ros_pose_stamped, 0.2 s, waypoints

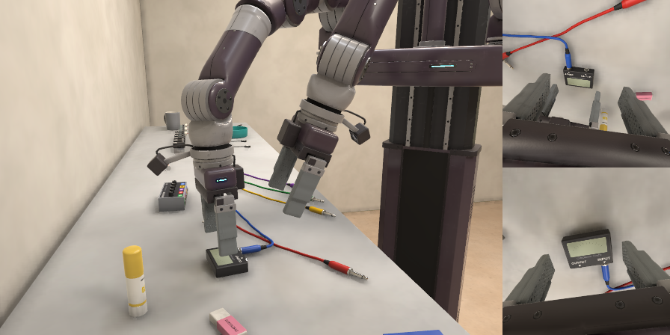R 592 -166 58, -1 4 -100, -57 -82 -3, 94. L 528 -75 129, 19 -33 -93, 69 71 -11, 94. Camera 1051 243 332, -78 -57 -25, -59 81 -2
right_pose: {position: {x: 0.5915, y: -0.1655, z: 0.0575}, orientation: {x: -0.953, y: 0.301, z: 0.012, w: 0.020}}
right_gripper: {position: 0.0940}
left_pose: {position: {x: 0.5279, y: -0.0748, z: 0.1288}, orientation: {x: 0.360, y: 0.913, z: -0.119, w: 0.152}}
left_gripper: {position: 0.0940}

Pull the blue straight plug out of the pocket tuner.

right_pose: {position: {x: 0.5895, y: -0.1660, z: 0.0341}, orientation: {x: -0.953, y: 0.301, z: 0.013, w: 0.015}}
left_pose: {position: {x: 0.5280, y: -0.0748, z: 0.1287}, orientation: {x: 0.360, y: 0.913, z: -0.119, w: 0.152}}
